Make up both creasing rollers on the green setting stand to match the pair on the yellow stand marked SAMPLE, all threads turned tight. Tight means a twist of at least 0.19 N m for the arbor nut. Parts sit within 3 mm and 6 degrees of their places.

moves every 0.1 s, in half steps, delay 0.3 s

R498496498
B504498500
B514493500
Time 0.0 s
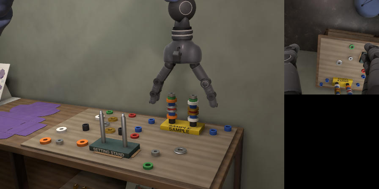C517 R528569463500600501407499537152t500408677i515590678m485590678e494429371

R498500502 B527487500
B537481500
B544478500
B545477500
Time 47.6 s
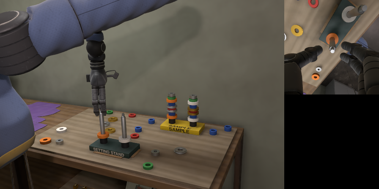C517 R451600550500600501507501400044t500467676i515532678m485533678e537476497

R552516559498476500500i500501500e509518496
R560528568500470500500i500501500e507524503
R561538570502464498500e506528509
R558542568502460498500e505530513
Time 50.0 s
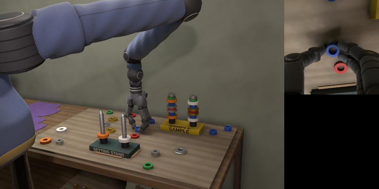C517 R487644592500600500579500438026t500476676i515523678m485526678e534500512

R498498498t500516494i500488496m500491497
Rt500513495i500490497
Rt500513495i500489496m500489497
Rt500514495i500488496
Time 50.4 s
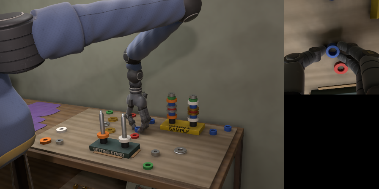C517 R487644591500600500579500438023t500477676i515522678m485524677e534500511

Rm500488497
Rt500515495
Ri500487496m500488496
Rt500516494
R497484496i500486496m500487496
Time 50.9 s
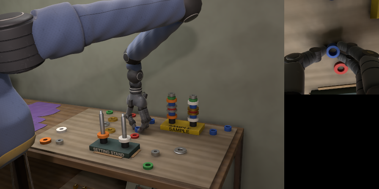C517 R487644591500600500579500438023t500478676i515522678m485524678e534500511

R495458493
R492430481t500517493i500486495
R488412460t500518493i500485495m500486495
R484408442t500519492i500484494m500485495e520448447
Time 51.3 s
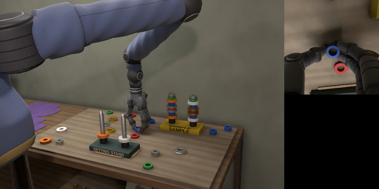C517 R487642591500600500579500438022t500478676i515522678m485524678e535498510

R481410432498502500500e519446443
R480412429
R479416427498502500500
R477420423498502500500
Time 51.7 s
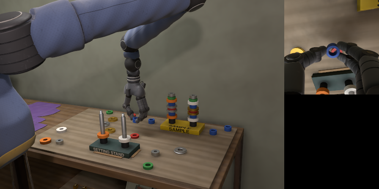C517 R485623582500600501578500438022t500478676i515522678m485524677e539486498

R478422421e518464435
R477426417496502501500e515466434
R475432413e517474431
R474446411498502500500e515482434
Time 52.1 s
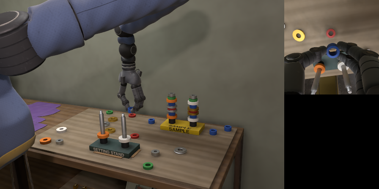C517 R481606565500600502578501437022t500478676i515521678m485524677e543477484

R474464411e514488438
R479494427496502501500e516508456
R488526458e511524486
R493534485
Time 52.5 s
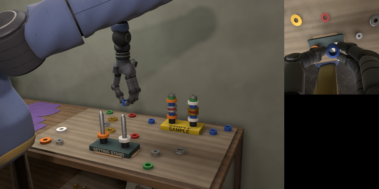C517 R476593546500600502577501436022t500478676i515522678m485524677e547472469

R495518495
hold
hold
hold
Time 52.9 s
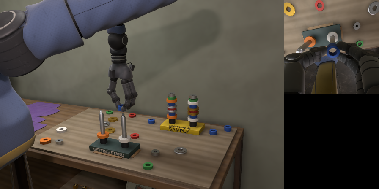C517 R475598539500600500576500435022t500478676i515522678m485524677e548475468

R498498498
hold
R499500504
R501502506
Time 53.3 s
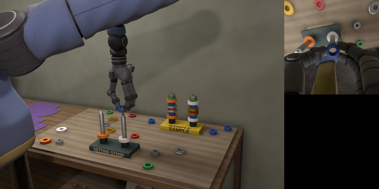C517 R474598538500600500576500435022t500478676i515522678m485524677e548475468

R498510502
R498520498
R498528498
R498534498
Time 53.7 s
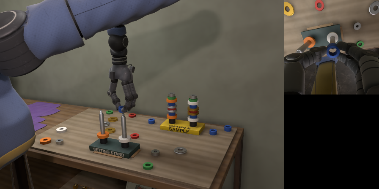C517 R475599539500600500576500435022t500478676i515522678m485524677e548476469

R496550499e505528513
R496566499t500516494i500485495m500487496
R498578500t500514495i500487496m500489497
R498582500t500512496i500489496m500490497
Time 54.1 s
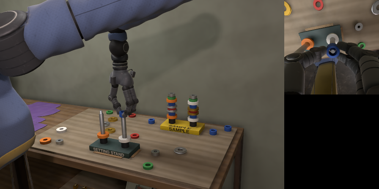C517 R475606539500600500576500435022t500478676i515522678m485524677e548481472

R498564500t500511496i500490496m500491497e508558511
R498538500t500508498i500493498m500493498e510554498
R498516498t500503499i500497499m500498499e508538490
R498504498t500499500i500501500m500501500e504518491
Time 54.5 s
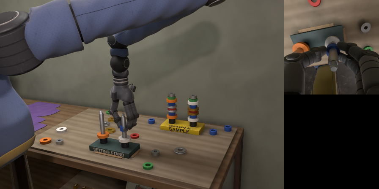C517 R475623539500600499576500435023t500478676i515522678m485524678e549492478

Rt500498499i500502500m500502500e504508491
Rt500498500i500503500m500503500
Rm500502500
Rt500499500
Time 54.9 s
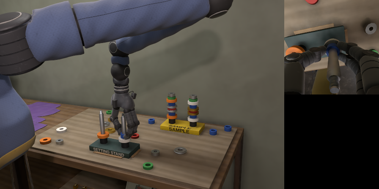C517 R475627539500600500576500435026t500476676i515523678m485525678e550496477

Rt500499500i500502500
Rt500498500m500499500
R496496499
R496494499
Rt500499500
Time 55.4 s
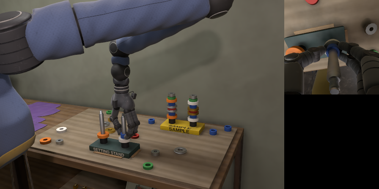C517 R475627539500600500576500435031t500474676i515526678m485527678e551496477

hold
R498498498
hold
R498484498t500496500i500504500m500504500
R498458498
R496430499
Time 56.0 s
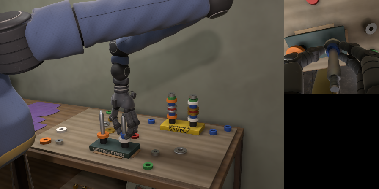C517 R475627539500600500576500435032t500472676i515527678m485527678e551496477

R494408499
R496394501e496446468
R496394503e494442469
R503406518e492450479
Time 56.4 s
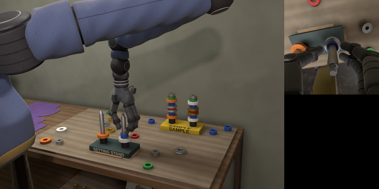C517 R475616539500600501576501435040t500468676i515530678m485530678e551489472

R514432540
R523462567
R531494586
R535514595e484504552
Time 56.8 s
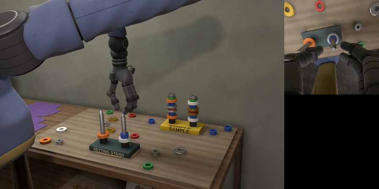C517 R476596541500600501576501435040t500468676i515531678m485531678e549478469

R535524595e481506557
R532530591
R532536590
R534540587
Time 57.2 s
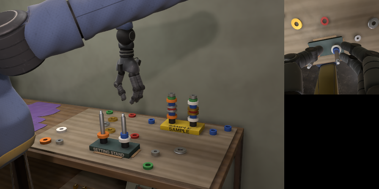C517 R483595560499600499576500435040t500468676i515531678m485531678e545478480

R534544587e478522562
R532546588e476524562
R532548588
R530552582504500497500
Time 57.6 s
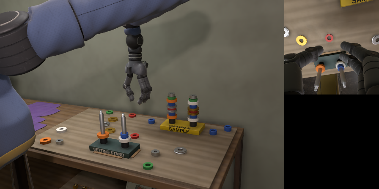C517 R490604580499600499576500435040t500468676i515531678m485531678e540482493

R530554582
R528558578
R527562576
R523562563e468544557
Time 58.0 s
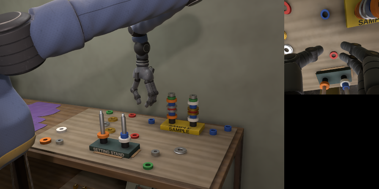C517 R498615599499600499576500435040t500468676i515531678m485531678e534490507

R517556544
R509538523
R502518508
hold
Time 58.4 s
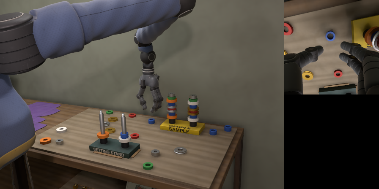C517 R503629615499600499576500435040t500468676i515531678m485531678e528498519

hold
hold
R494522499
R493546497t500503500i500496500m500496500
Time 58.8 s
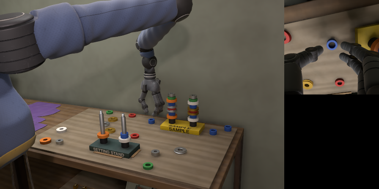C517 R504633617500600500576500435040t500468676i515531678m485531678e528500520

R495552497t500509500i500495500m500490500
R498536498t500506500i500495500m500496500
R497518496t500504500i500495500m500495500
Rt500503500i500495500m500497500
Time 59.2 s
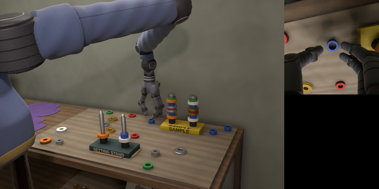C517 R504639617500600500576500435036t500470676i515529678m485529678e527505521

R496496499i500498499m500498499
Rt500508497i500495498m500495498
Rt500514495i500490497m500491497
Rt500515494i500488496m500489497
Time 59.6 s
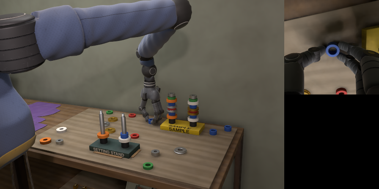C517 R504643617500600500576500435026t500475677i515525678m485523678e527506522

R498498498t500515495i500487496m500488497
hold
Rt500513496m500489497
Rt500513495
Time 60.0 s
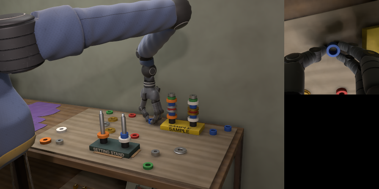C517 R503644617500600500576500435023t500478675i515524678m485522677e527506522

R498494498
R495472495
R490448490
R474428471i500489497m500490497
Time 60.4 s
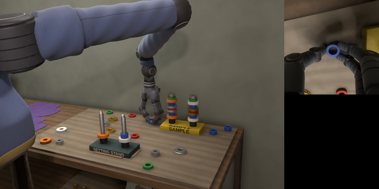C517 R503644617500600500576500435023t500477676i515524678m485521678e527506522

R455422450
R445420439e517452464
R442426434t500516494i500486496m500488496e515454464
R439430430t500518493i500485495m500486495
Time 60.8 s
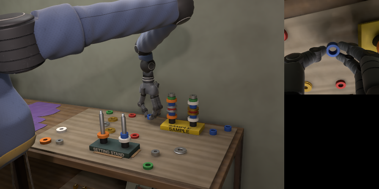C517 R500632612500600501576500435023t500478676i515524678m485521678e531498515

R439434430t500519492i500484494
R439436430
R437438427t500518493
R434440425498502500500e507468472
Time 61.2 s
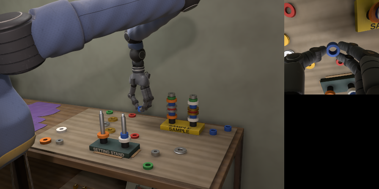C517 R488617598501600501576500435022t500478676i515524678m485521678e535488506

R434442423e505466473
R432444424e505470475
R432450424e504476479
R431454420e502476481
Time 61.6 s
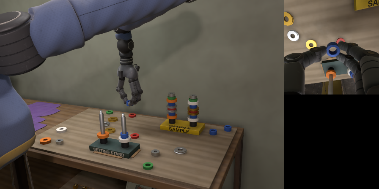C517 R475604582501600502576500435022t500478676i515524678m485521678e537480499

R429462420e493460485
R429474420e486450491
R432492424e488468500
R453518446e498502509
